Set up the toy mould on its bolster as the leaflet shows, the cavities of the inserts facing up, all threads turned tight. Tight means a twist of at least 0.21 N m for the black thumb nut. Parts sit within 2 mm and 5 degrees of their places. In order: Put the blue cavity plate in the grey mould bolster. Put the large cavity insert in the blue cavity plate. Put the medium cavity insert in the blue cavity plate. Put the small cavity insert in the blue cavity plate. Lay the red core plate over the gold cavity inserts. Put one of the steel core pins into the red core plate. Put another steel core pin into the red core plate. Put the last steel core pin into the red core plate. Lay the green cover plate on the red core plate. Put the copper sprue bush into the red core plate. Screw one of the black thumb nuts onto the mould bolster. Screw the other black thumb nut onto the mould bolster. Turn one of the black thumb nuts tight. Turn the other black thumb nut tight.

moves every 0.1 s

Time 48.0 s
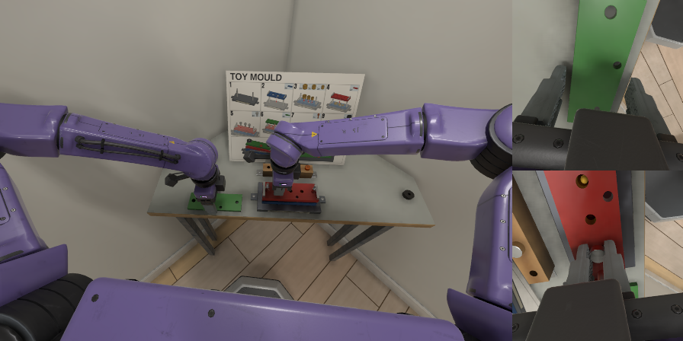C556 R518637323500600500495500400017e589550293 L468647319500600500496500400070e399548297

hold
hold
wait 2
R500495500
R500485501
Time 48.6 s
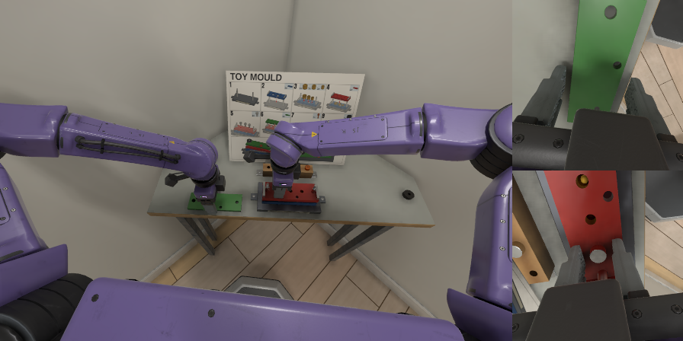C556 R518637323500600500495500400034e589550293 L468647319500600500496500400070e399548297

R502480510
R505482526
R509491544
R511502557 L500500500
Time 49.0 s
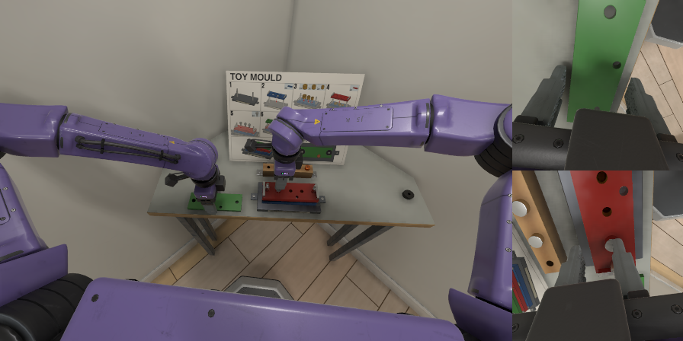C556 R519632330500600500495500400034e589549293 L468647319500600500496500400070e399548298

R511511556
R509516546
R506515530
R503511517
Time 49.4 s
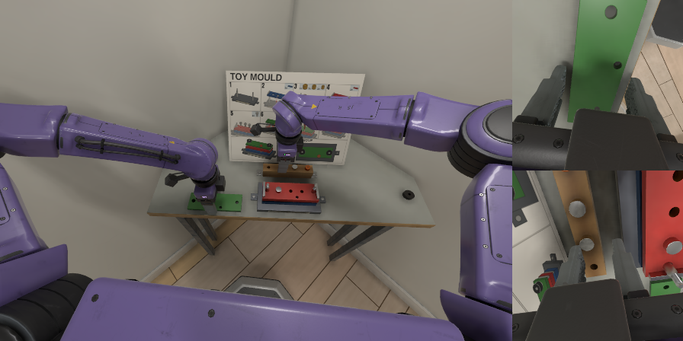C556 R522636345500600499496499400034e584553296 L468647319500600500496500400070e399548297

R502506508
hold
hold
R500500501
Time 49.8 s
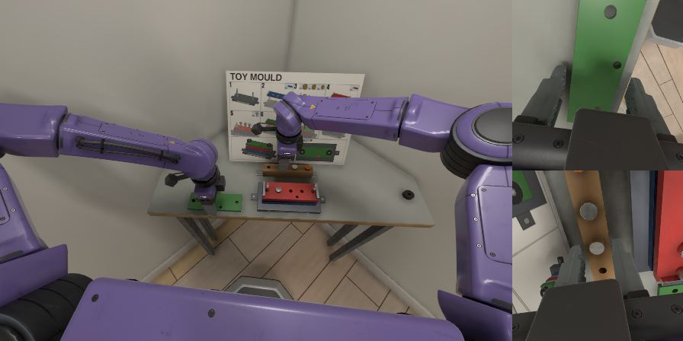C556 R522637347500600500495500400034e583555297 L468647319500600500496500400070e399548297

hold
hold
R500508500
R500515500
R500515500
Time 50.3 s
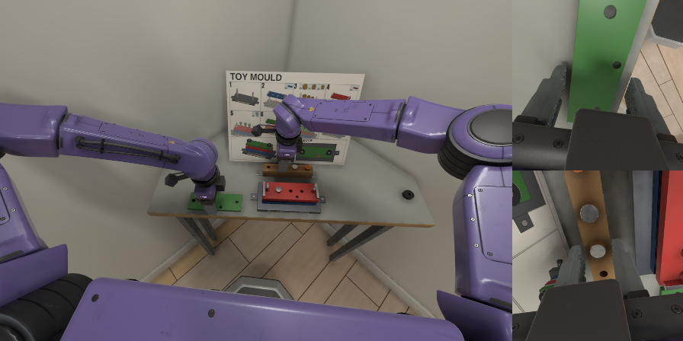C556 R522640347500600500496500400034e583556297 L468647319500600500496500400070e399548297

R500509500
hold
R500501500
hold
hold
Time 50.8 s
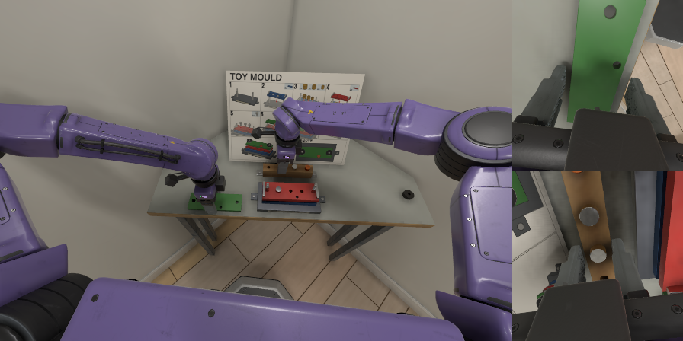C556 R522642348500600500495500400034e583557297 L468647319500600500496500400070e399548297

R500500500500500500466
hold
hold
hold
R500493500
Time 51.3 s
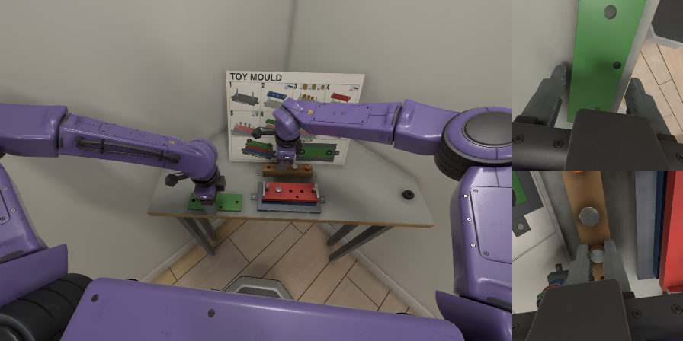C556 R522642347500600500495500400017e583557297 L468647319500600500496500400070e399548297

R500482500
R500472498
R501468495
R503470484
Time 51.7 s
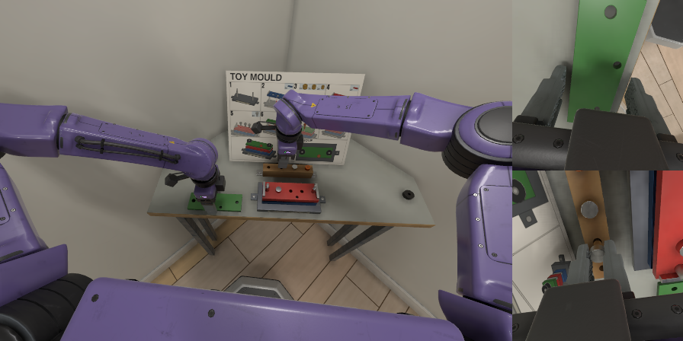C556 R522635347500600500495500400017e584553296 L468647319500600500496500400070e399548297

R507476468
R510484454
R512492444
R511499446
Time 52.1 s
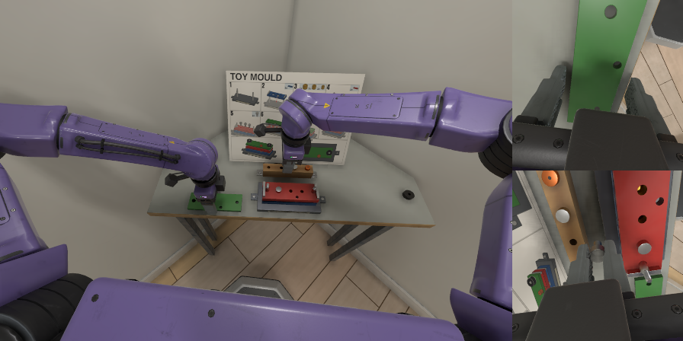C556 R525628335500600501496501400017e592548291 L468647319500600500496500400070e399548297

R509506456
R506509471
R503508484
R501505492
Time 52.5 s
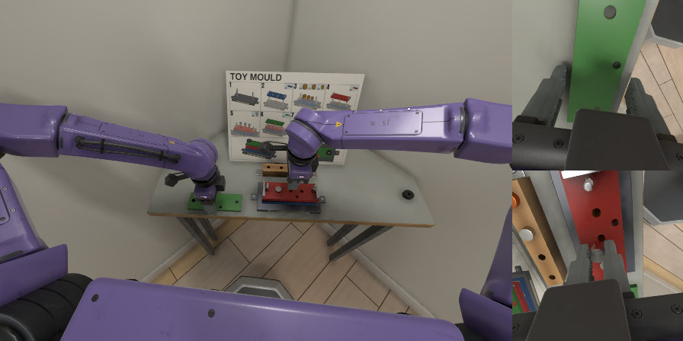C556 R527630323500600500495500400017e598547287 L468647319500600500496500400070e399548297

hold
hold
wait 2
R500501501
R499502501
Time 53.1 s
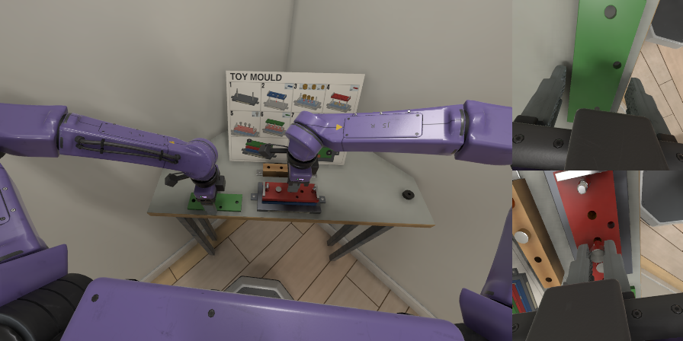C556 R527631322500600500495500400017e598547287 L468647319500600500496500400070e399548297

R499504500
R499506500
R500509499
R500513500
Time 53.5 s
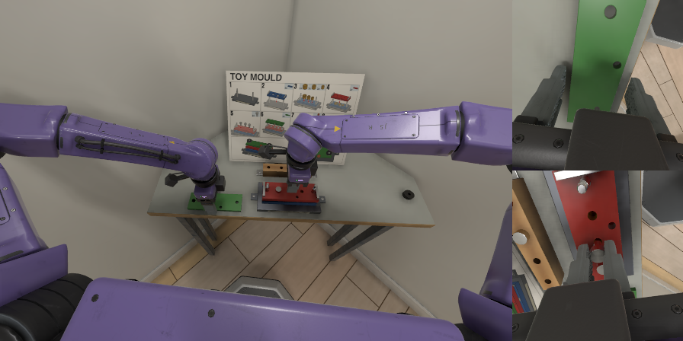C556 R527633323500600500495500400017e597548288 L468647319500600500496500400070e399548297

R500514500
R500513500
R500508500
hold
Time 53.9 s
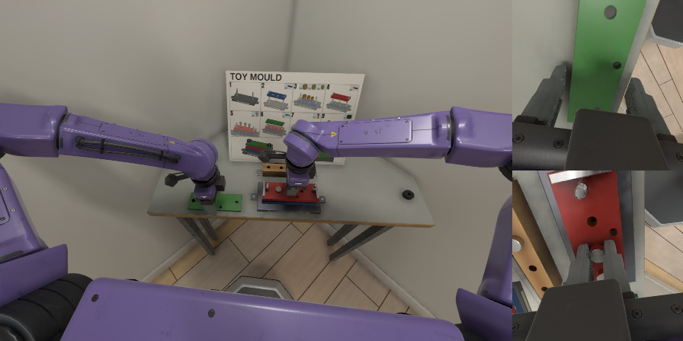C556 R527637323500600500495500400017e597550289 L468647319500600500496500400070e399548297

hold
hold
R500500500500500500517
hold
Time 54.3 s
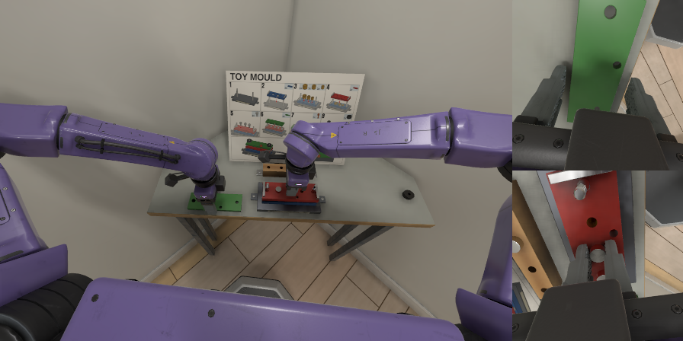C556 R527637323500600500495500400033e597550289 L468647319500600500496500400070e399548297

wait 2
R500499500
R500491501
R501482504
R505480519
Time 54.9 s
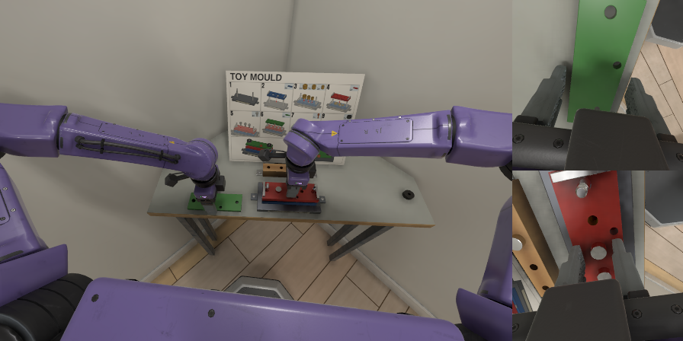C556 R527635323500600500496500400034e597549289 L468647319500600500496500400070e399548297

R509486535
R513497551
R515507558500500499500
R514513551
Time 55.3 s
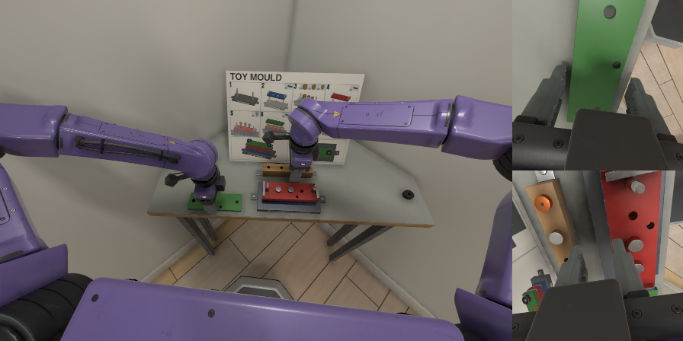C556 R530632336500600499495499400034e594550290 L468647319500600500496500400070e399548297

R511516538
R506513522501500500500
R503509512
hold
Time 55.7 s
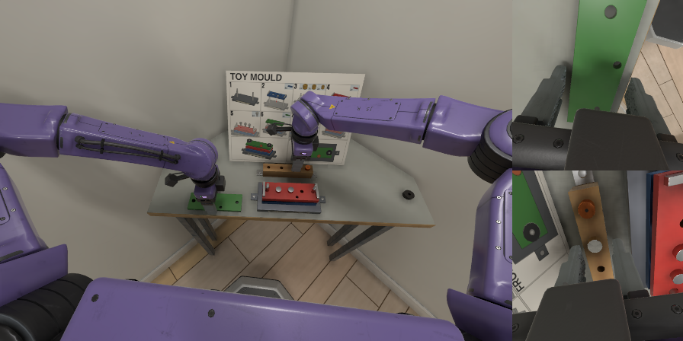C556 R533637346500600500495500400034e591553293 L468647319500600500496500400070e399548297

hold
hold
hold
R500509500
R501516500
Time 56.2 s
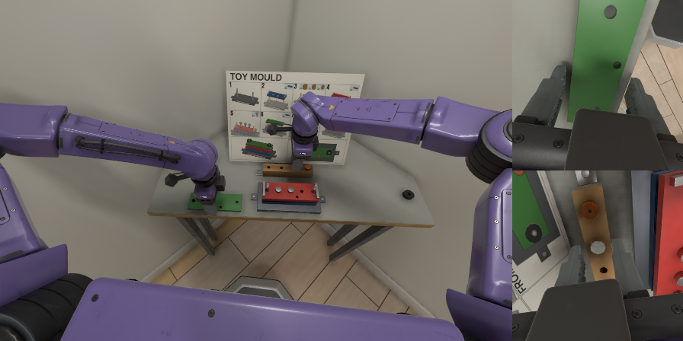C556 R533637347500600500495500400034e591554293 L468647319500600500496500400070e399548297

R501516500
R501510500
hold
hold
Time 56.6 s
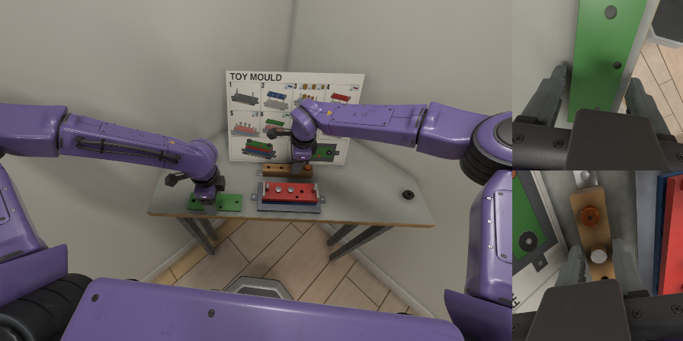C556 R533642347500600500495500400034e591556294 L468647319500600500496500400070e399548297

hold
hold
R500500500500500500466
hold
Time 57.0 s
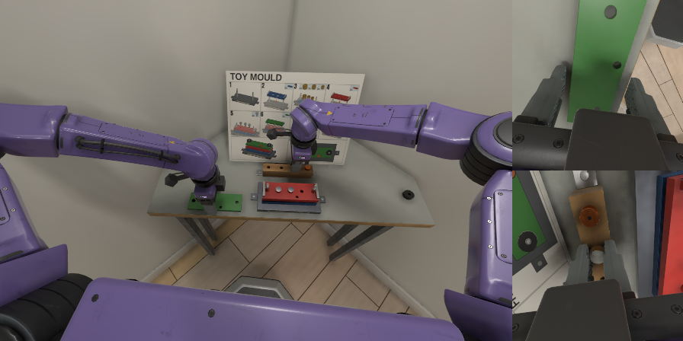C556 R533642347500600500495500400017e591556294 L468647319500600500496500400070e399548297

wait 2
R500493500
R500482500
R500472498
R500468495
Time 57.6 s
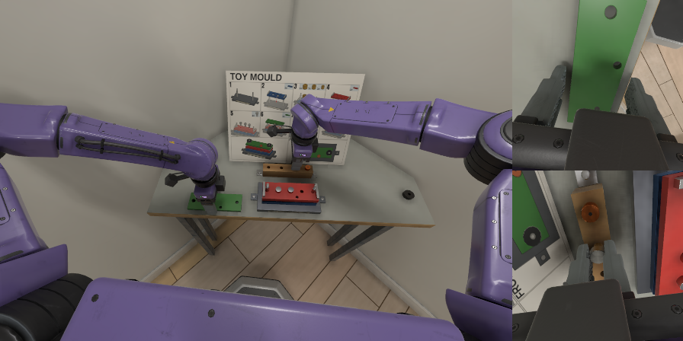C556 R533638347500600500495500400017e591554293 L468647319500600500496500400070e399548297

R501471484
R503476469
R505484454500500501500
R506491444
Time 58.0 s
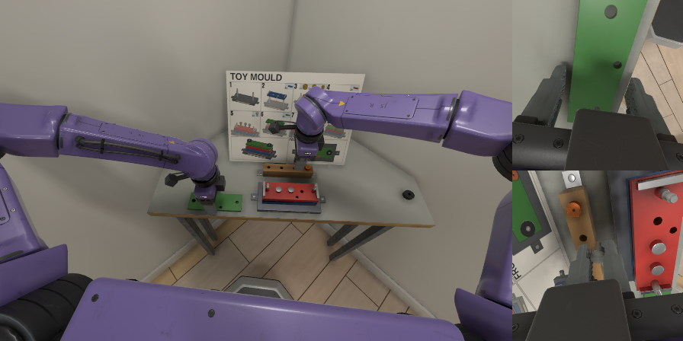C556 R534629339500600501495501400017e597548288 L468647319500600499496500400070e399548297

R506499446
R504506456
R502509471
R501508484
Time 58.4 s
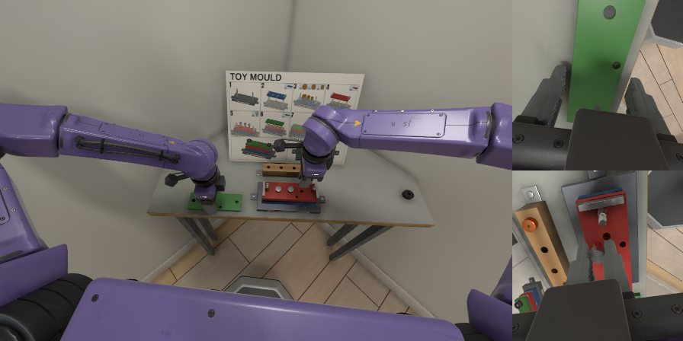C556 R536630324499600501495501400017e604547283 L468647319500600500496500400070e399548298

R501505492
hold
hold
R500500499
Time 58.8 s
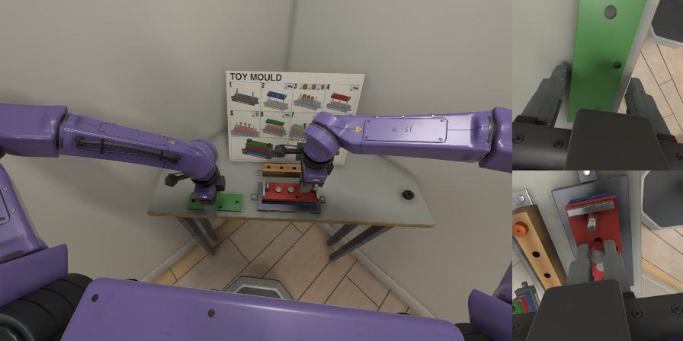C556 R536631322499600501495501400017e604547283 L468647319500600500496500400070e399548297

hold
hold
R499501500499500499500
R499502500
R499504500
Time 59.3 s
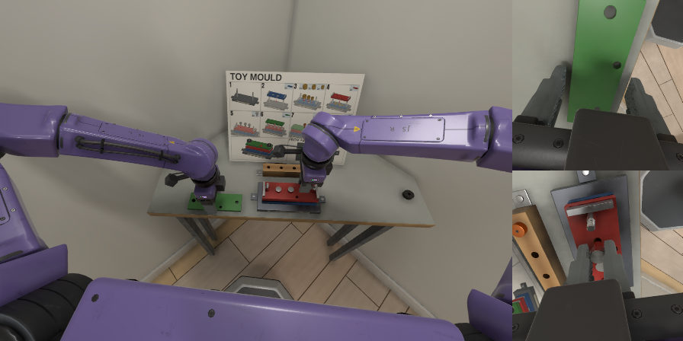C556 R536631322500600500495500400017e604547283 L468647319500600500496500400070e399548297

R499506500
R500510500
R500513500
R500514500
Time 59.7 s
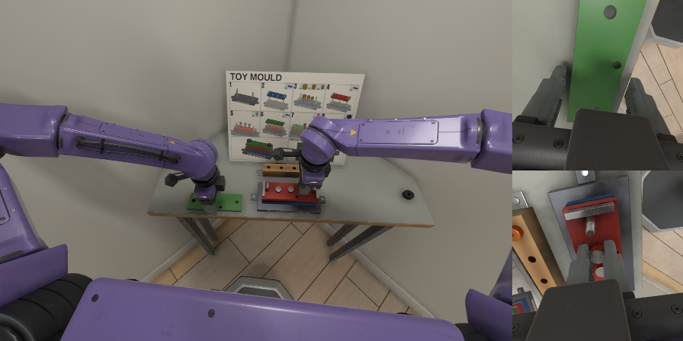C556 R536635322500600499495499400017e603548284 L468647319500600500496500400070e399548297

R500513500
hold
hold
R500501500
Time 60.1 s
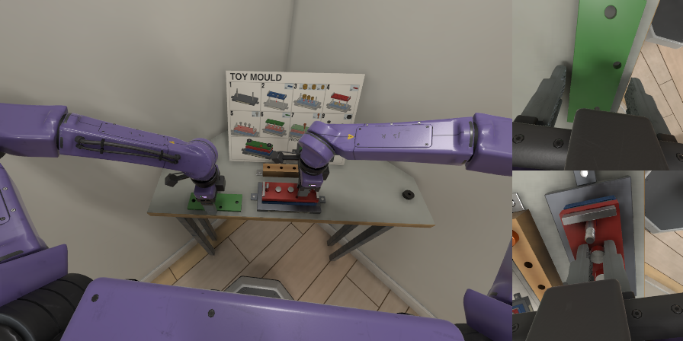C556 R536637322500600500495500400017e603550285 L468647319500600500496500400070e399548297

hold
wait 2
L500508500
L500515500500501500500
L500516500
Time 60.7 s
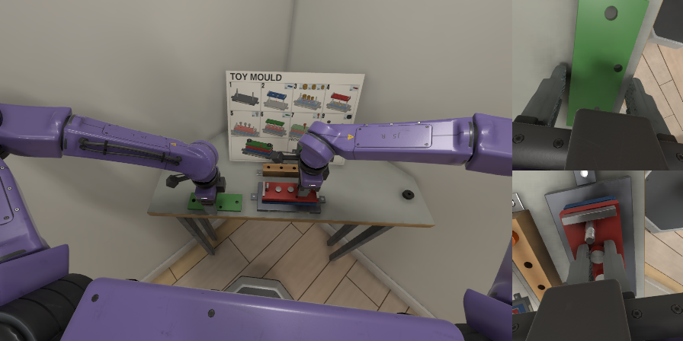C556 R536637322500600500495500400017e603550285 L468649319500600500496500400070e400549298

hold
hold
hold
hold
hold
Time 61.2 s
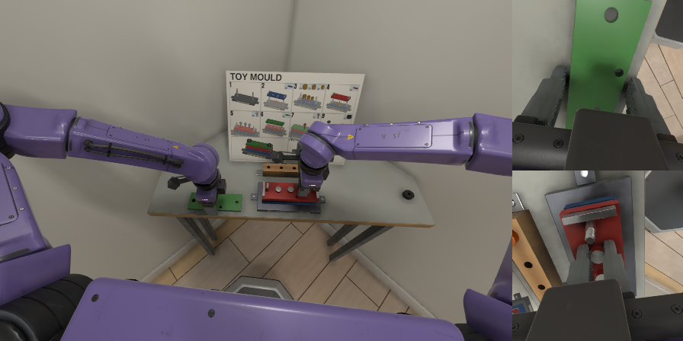C556 R536637322500600500495500400017e603550285 L468651319500600500495500400070e400550299

R500500500500500500517 L500500500500500500460
L500500500500500500460
L500500500500500500460
L500500500500500500490
R500498500 L500498500500500500490
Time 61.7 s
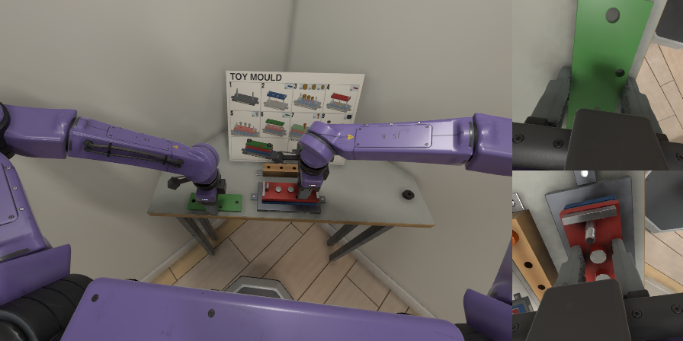C556 R536637322500600500495500400034e603550285 L468651319500600500495500400058e400550299

R500486500 L501487500500500500490
R501473500 L503473500e496489492
R506465500 L510457500e499481490
R515468499500501500503 L518447500e504476491
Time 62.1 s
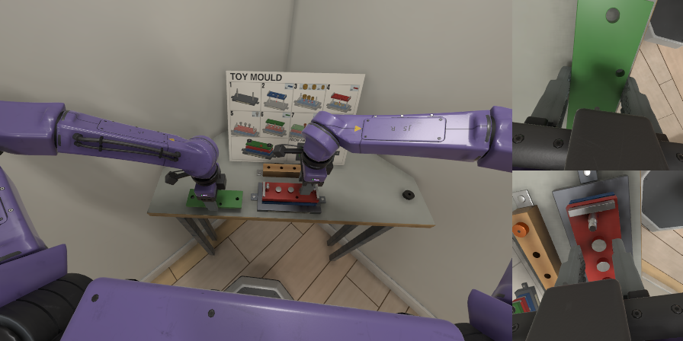C556 R537630322500600500495500400034e604547283 L469643319500600500495500400058e400547297

R534479500500502500500 L530445501e517472497
R552491501500503500500 L541449503e529472503
R566501502500504500500 L551458503e541475510
R572507502499505500503 L558467504e549481514
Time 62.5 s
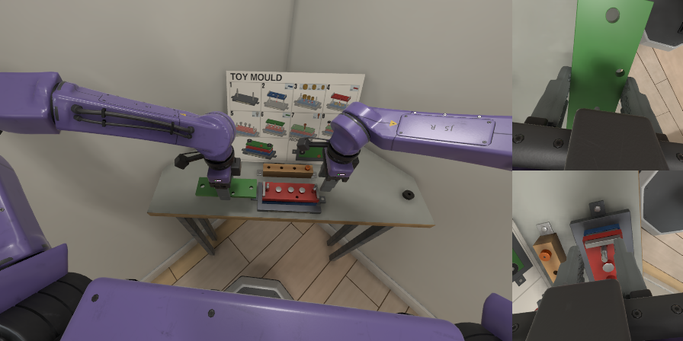C556 R552626323500600500492500400040e613546274 L482627320500600500495500400058e407538297

R573510501499505500500 L562476503501500500500e554486516
R573512502500505499500 L565484504e558492516
R572514502500504499500 L566492504e560497515
R573515502500504499503 L567498504e561503514
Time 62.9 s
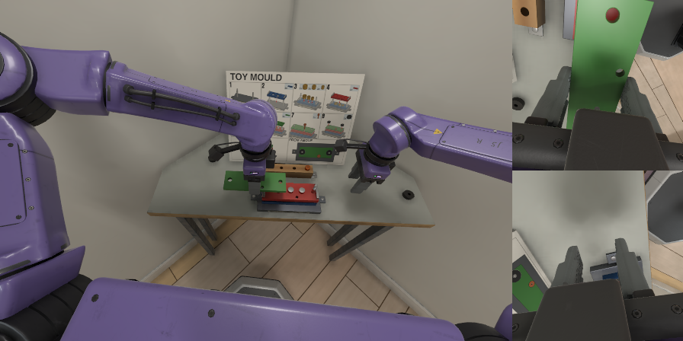C556 R576630323500600500487500401043e624551261 L502622321499600500495500400058e425534302

R573516502500504499500 L567503504e561508512
R573516502500505499500 L564508504e559513510
R572518501500505499500 L553512503
R572518502500505499504 L538513503
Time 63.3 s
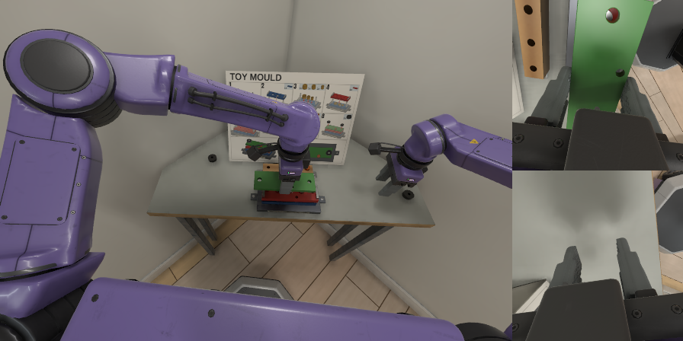C556 R599635324499600500482500402047e630557250 L522625322499600500495500400058e444538306

R571520501500504499500 L523511502
R569521502500504499500 L512506502
R558520501500504499500 L505503501
R545518501
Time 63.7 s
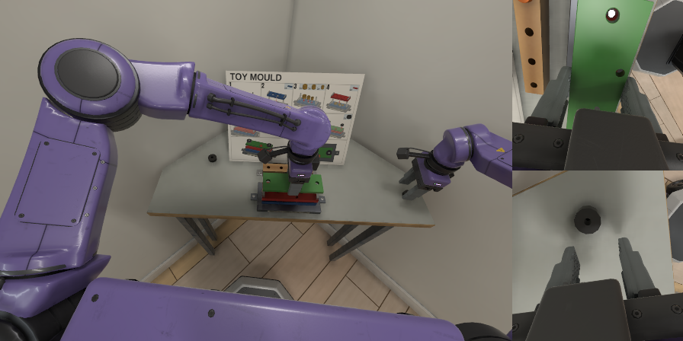C556 R620642325499600500477500403047e632562246 L527627323500600500495500400058e450540306

R528513500
R516508500500501499500
R506504500
hold
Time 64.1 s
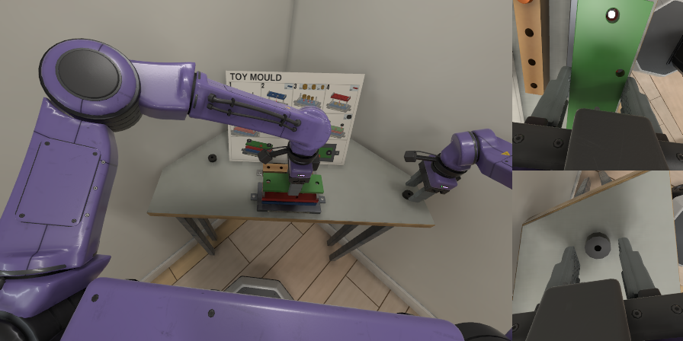C556 R625645325500600500476500403047e632563245 L527627323500600501495501400058e451540306

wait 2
L499500500
L498502500499500500500
L498504500
L499506499
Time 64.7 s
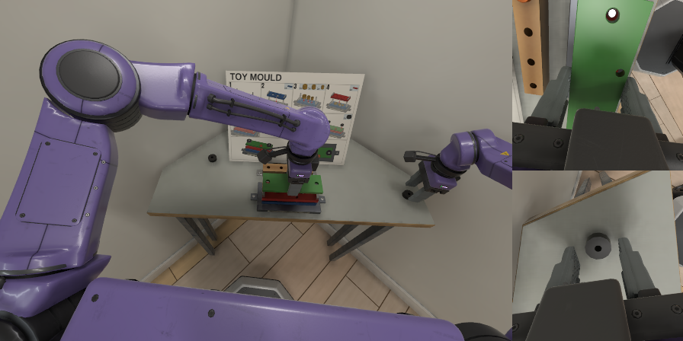C556 R625645325500600500476500403047e632563246 L526628323500600500495500400058e450541307

L500511499
L500516499
L500518500
L499516500
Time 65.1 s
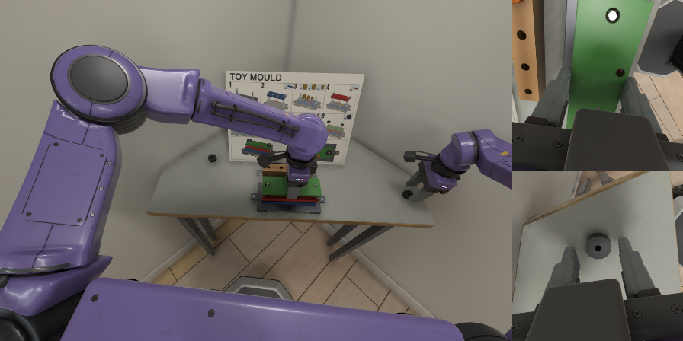C556 R625645325500600500476500403047e632563246 L526632323500600499495499400058e452542307

L499510500
hold
hold
hold
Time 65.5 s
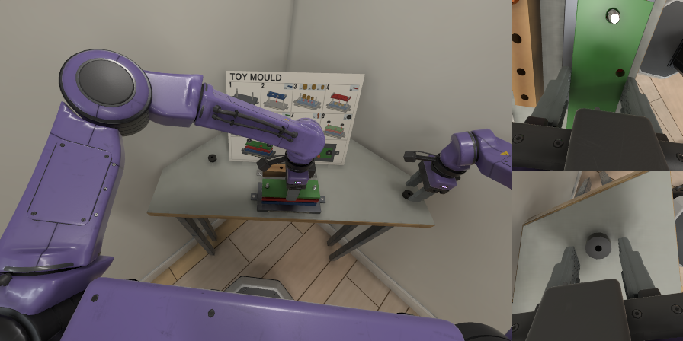C556 R625645325500600500476500403047e632563246 L526635323500600500495500400058e452544308

L500500500500500500513
hold
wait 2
L500499500
L500492500
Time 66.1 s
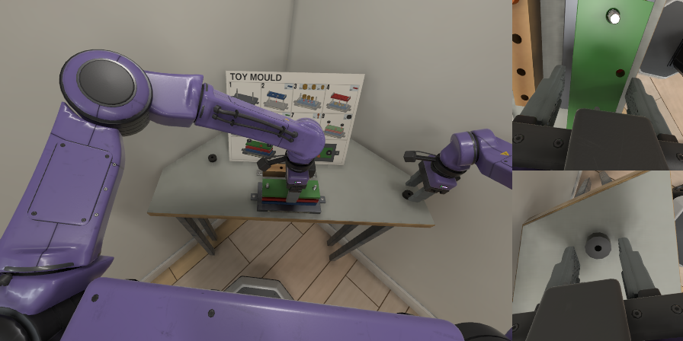C556 R625645325500600500476500403047e632563246 L526635323500600500495500400071e452544308

L502484503e497496499
L509481513e504501500
L518483525e514509501
L527491537e527518501
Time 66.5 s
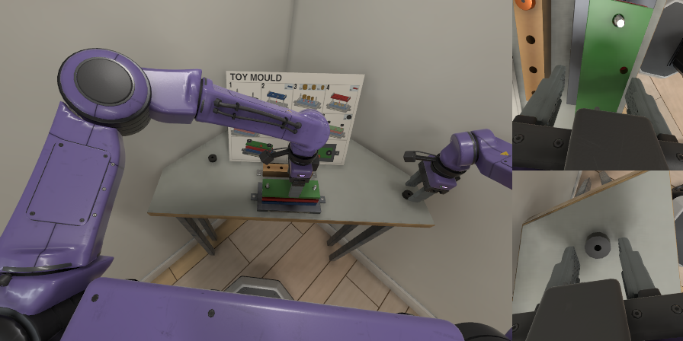C556 R626645325500600500476500403047e632563246 L529630326500600500495500400071e453544308

L533497545500500500490e536527501
L536506548e543535499
L534514545501499500485e546542497
L525521534
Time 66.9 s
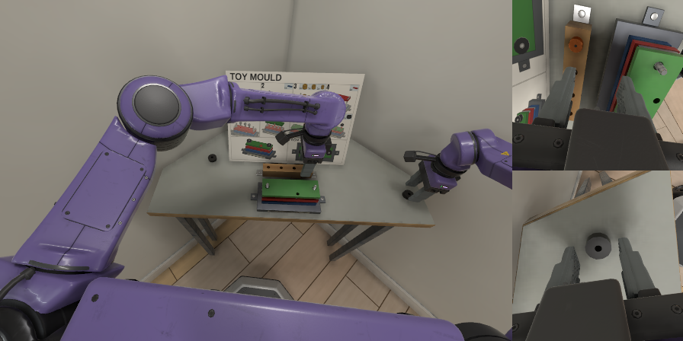C556 R625645325500600500476500403047e632563246 L539631341500600499495499400049e466554308

L516523521501500500486
L508518511501500499500
L504512505
hold
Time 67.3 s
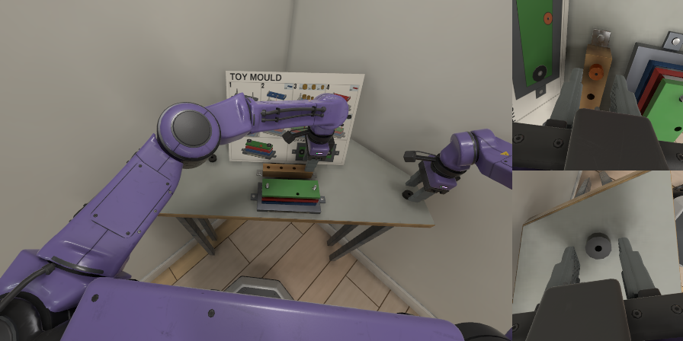C556 R625645325500600500476500403047e632563246 L544637346500600499496499400035e472562306

hold
hold
hold
hold
L500508500
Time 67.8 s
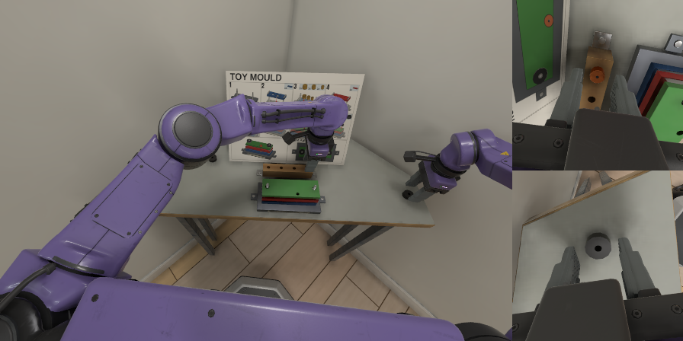C556 R625645325500600500476500403047e632563246 L544637346500600500496500400035e473562306

L500515500
L500516500
hold
hold
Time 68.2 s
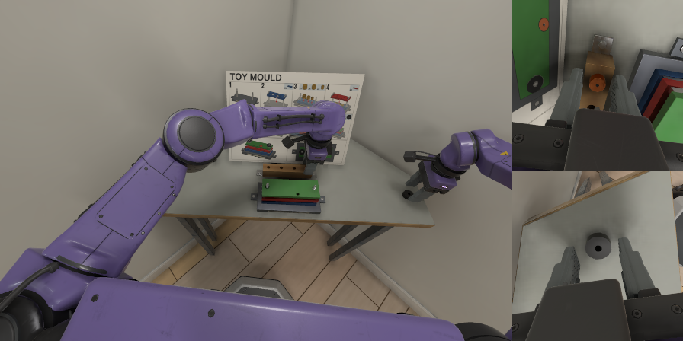C556 R625645325500600500476500403047e632563246 L544642346500600500496500400035e473565306

hold
hold
hold
L500499500500500500466
hold
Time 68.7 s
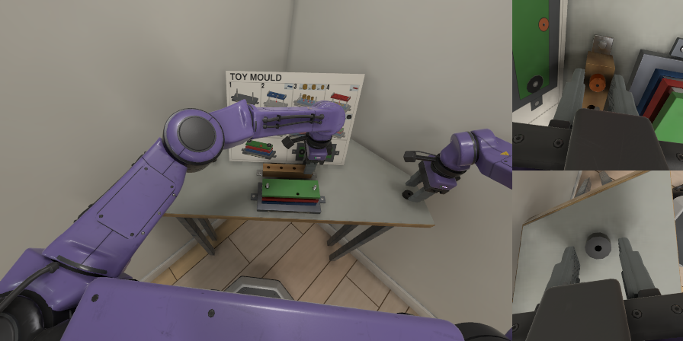C556 R625645325500600500476500403047e632563246 L544642346500600500496500400017e473565306

hold
L500500500
L500498500
L500487500
L500474499
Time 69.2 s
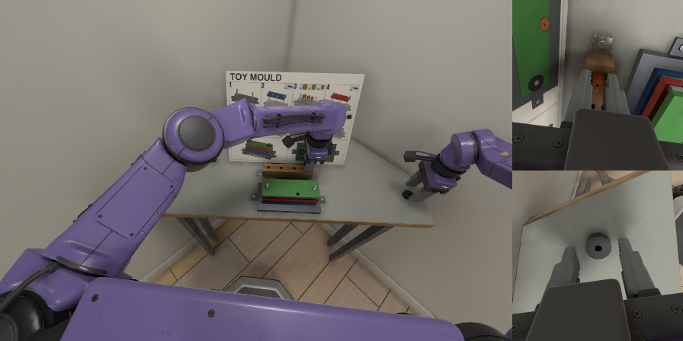C556 R625645325500600500476500403047e632563246 L544640346500600500496500400017e473564306

L499464498
L498460494
L492462483
L486465470e473462501
